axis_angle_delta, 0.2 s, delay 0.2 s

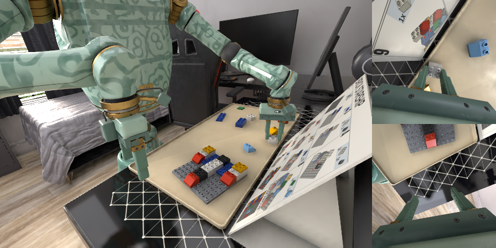R 401 -199 136, -1 0 -100, 99 -10 -1, 80. L 499 297 29, 1 0 -100, -88 -48 0, 30. Base. Camera 730 -321 372, -69 59 -42, 67 74 -7

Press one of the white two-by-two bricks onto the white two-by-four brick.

right position: 0.0 0.0 0.0
left position: 0.0 -0.2 0.7; gripper: 2.0
base: 0.0 0.0 0.0
